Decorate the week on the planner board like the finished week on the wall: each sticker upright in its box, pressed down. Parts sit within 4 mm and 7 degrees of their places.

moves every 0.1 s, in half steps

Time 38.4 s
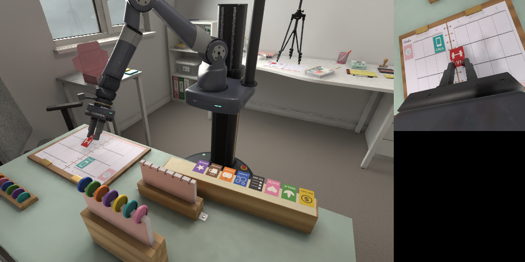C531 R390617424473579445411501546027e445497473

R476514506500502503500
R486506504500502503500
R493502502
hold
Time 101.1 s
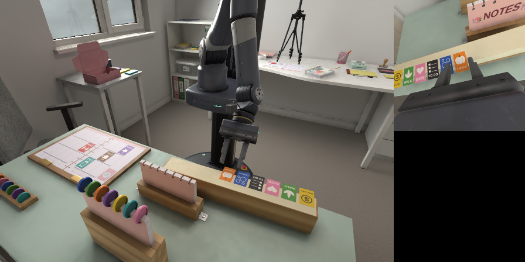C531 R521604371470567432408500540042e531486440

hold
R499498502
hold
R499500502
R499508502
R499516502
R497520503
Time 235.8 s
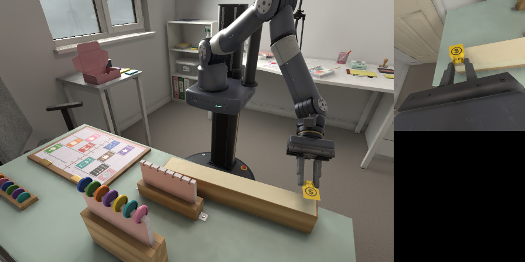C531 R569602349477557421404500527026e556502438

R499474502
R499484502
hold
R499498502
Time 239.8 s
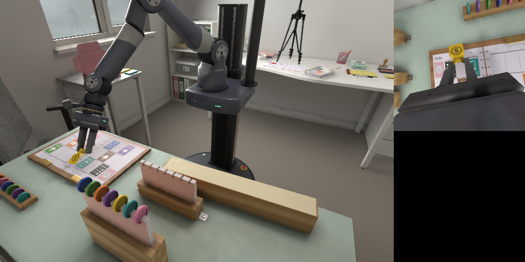C531 R398609394480581445407501536026e455497458

R424532566501508498500
R424532566501508498500
R422530565500508500500
R422526565499510502500
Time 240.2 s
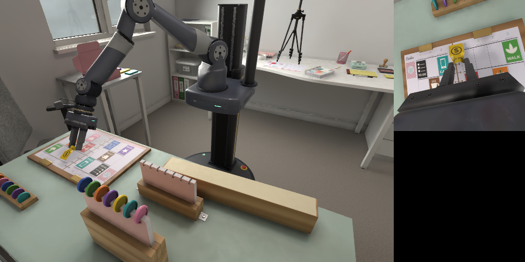C531 R380616408477581447409502541026e444504465

R436520553499508504500
R453514539499506504500
R470508525
R484502512
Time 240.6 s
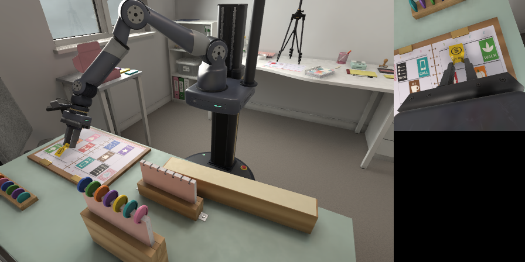C531 R370619416474581447410500545026e439510470

R493500508
R496498505499502502500
hold
hold
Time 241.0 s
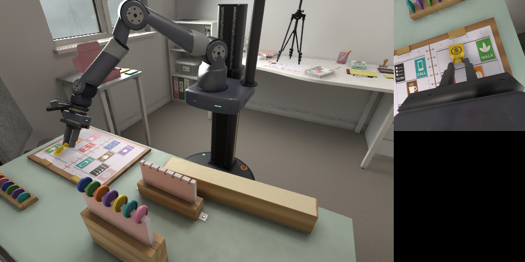C531 R369619416473580447411500545026e438510471

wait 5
R504498501
R506498500
hold
hold
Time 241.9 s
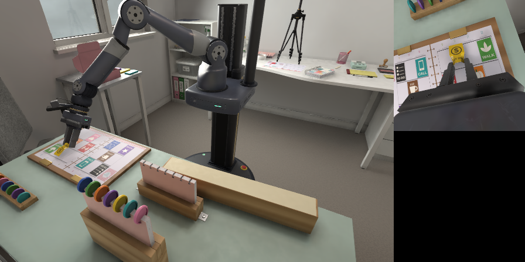C531 R370619416473580447411500545026e438510470

hold
R503508503
R503518503500500503500
R503516503
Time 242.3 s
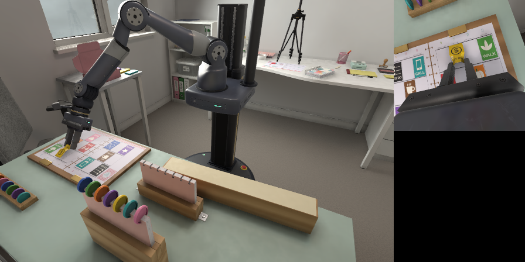C531 R370622416472580447411499545026e438511470

R502506501499498502500
R502500501
R502500501
hold
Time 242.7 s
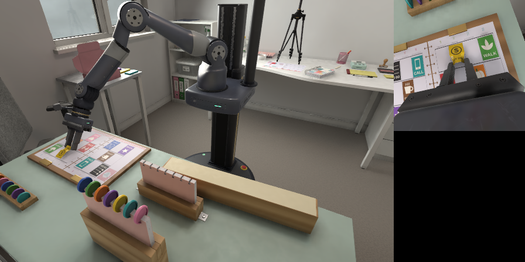C531 R370623417472580446410499545026e437512470

hold
hold
R502498501500500500516
hold
hold
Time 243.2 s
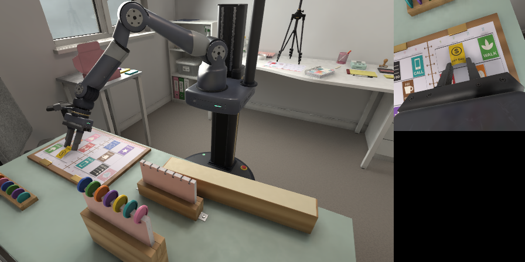C531 R370623417473580446410499545039e437512470

hold
R502494501
R502490501
R503488500
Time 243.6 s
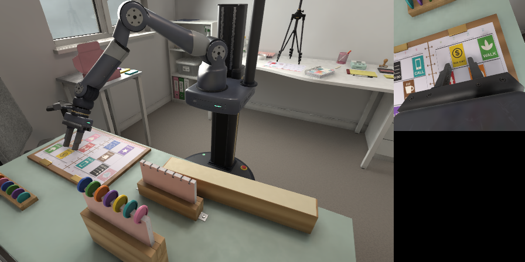C531 R370622417473580446410499545042e438512470

hold
hold
hold
R497496495500502500460
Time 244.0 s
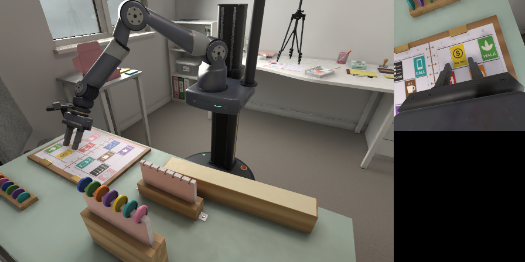C531 R371621416473580446410499545042e438511470

R494494489500504500460
R496498486500504500462
R495504488498504499500
R497514492
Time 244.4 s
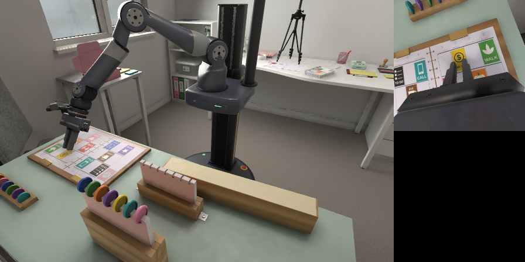C531 R369621414471580447412500547015e438512469

R501520498
R502512501
hold
R500498500
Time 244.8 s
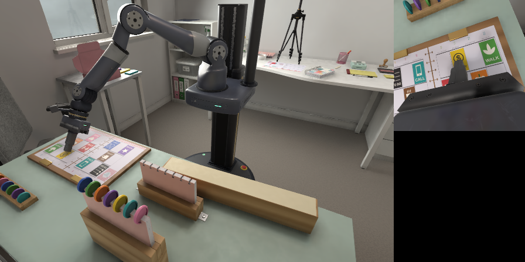C531 R369623413471579446412500547000e437514468

R500490497
R493488486
R490492478
R493508483
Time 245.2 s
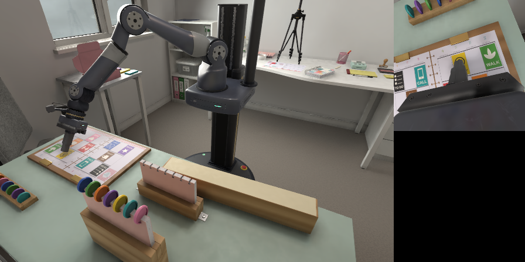C531 R367622410472580447412500547000e438515467

R497516492
R498512499
R500508500
R498498499
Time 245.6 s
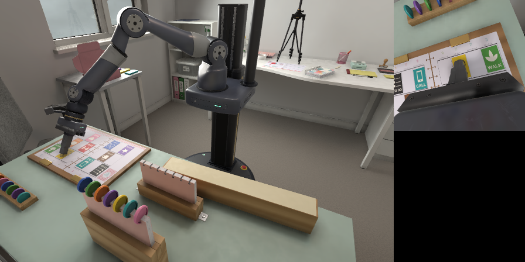C531 R367623409471579446412500547000e437516467

R498490496
R492488485
R489494480
R492506485
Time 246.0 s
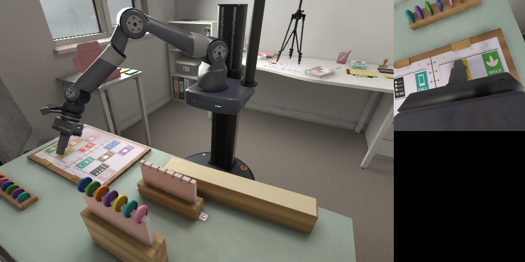C531 R365622406472580447412500547000e437518465

R498514493
R501512498
hold
hold
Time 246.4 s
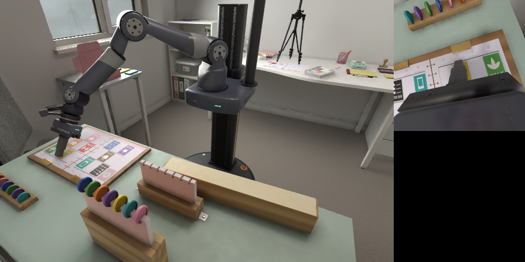C531 R365623405471579446412500547000e437519465

R501494498
R501480498
R502464501
R503456505502500501540
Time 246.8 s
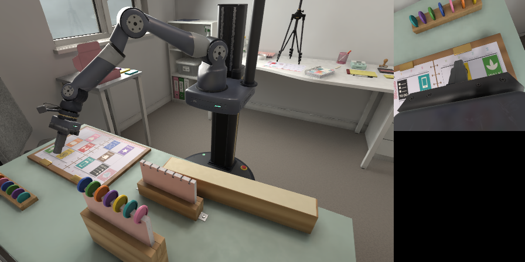C531 R365618405472580447412500547000e438517465

R506444508500500500540
R511432509500500500540
R515428516500500500540
R520432523500500500540
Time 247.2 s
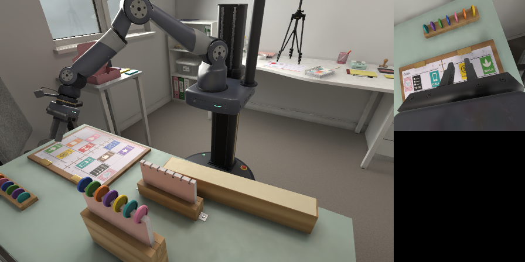C531 R367604408471580447412500547031e442506468

R525438530500500500540
R531440535500500500540
R537448540500500500533
R538456541
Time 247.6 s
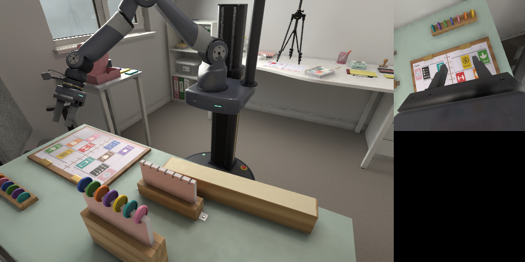C531 R374592416471580447412500548067e449493473

R534466535
R523478525
R512490513
hold
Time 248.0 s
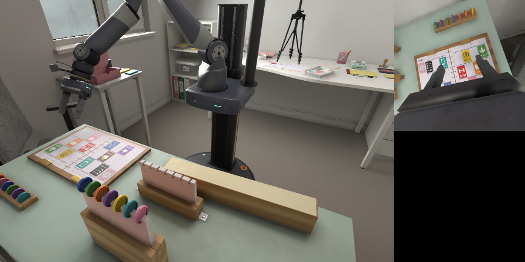C531 R378588420471580447412500548078e454486477

R502500501
hold
hold
hold
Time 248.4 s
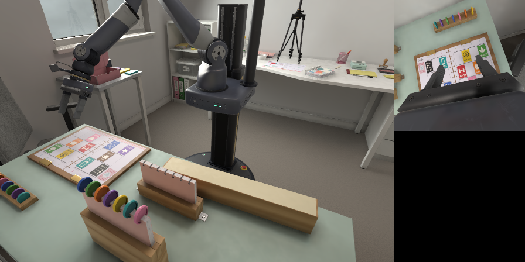C531 R378588420471580447412500548078e454486477

hold
hold
hold
hold
